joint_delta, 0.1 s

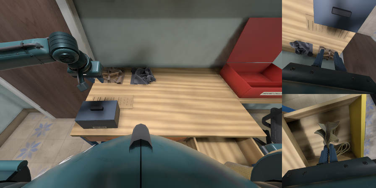R joints -30 137 -54 135 144 5 -118, 145 -451 821, -1 1 -100, -100 1 1, 5. L joints 101 55 -97 123 73 -79 70, 464 204 987, 43 1 -90, -1 100 0, 32. Torso joints 371. Base. Head 0 49. Camera 107 0 1296, 66 0 -75, 0 -100 0

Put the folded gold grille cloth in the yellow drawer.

R518486451512464522497502 L501500501500501499500500 B500500500
